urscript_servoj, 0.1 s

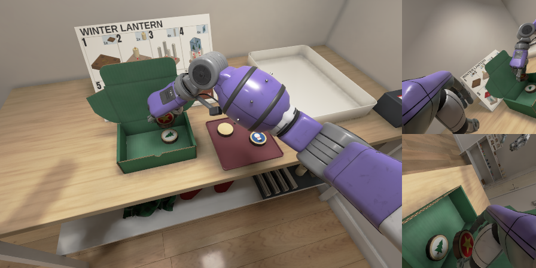R joints 76 24 -47 90 65 -66 -62, 583 -11 97, 45 4 -89, -10 100 0, 32, tips 15 15 124, 16 80 125, 6 44 63, -10 42 56. L joints -8 56 50 135 84 -46 -9, 420 314 249, 46 -21 -87, -78 37 -50, 30, tips 15 -24 124, 21 -70 125, 4 -69 125, -12 -70 122. Torso joints 395. Base. Head -14 51. Camera 172 -18 508, 61 -15 -78, -24 -97 0
servoj([1.3267, 0.4191, -0.8137, 1.5668, 1.1285, -1.1442, -1.0811]) # right
rq_move(169) # right
set_thumb([0.015, 0.015, 0.124]) # right
set_index([0.016, 0.080, 0.125]) # right
set_middle([0.006, 0.044, 0.063]) # right
set_ring([-0.010, 0.042, 0.056]) # right
servoj([-0.1471, 0.9750, 0.8649, 2.3582, 1.4610, -0.8093, -0.1576]) # left
rq_move(176) # left
set_thumb([0.015, -0.024, 0.124]) # left
set_index([0.021, -0.070, 0.125]) # left
set_middle([0.004, -0.069, 0.125]) # left
set_ring([-0.012, -0.070, 0.122]) # left
set_torso([0.395])
set_base([0.000, 0.000, 0.0000])
set_head([-0.2432, 0.8886])

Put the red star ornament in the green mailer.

servoj([1.2814, 0.4092, -0.8266, 1.5184, 1.1167, -1.0845, -1.1350]) # right
rq_move(209) # right
set_thumb([0.016, 0.029, 0.122]) # right
set_index([0.017, 0.065, 0.123]) # right
set_ring([-0.010, 0.041, 0.057]) # right
set_thumb([0.015, -0.025, 0.124]) # left
set_head([-0.2433, 0.8860])
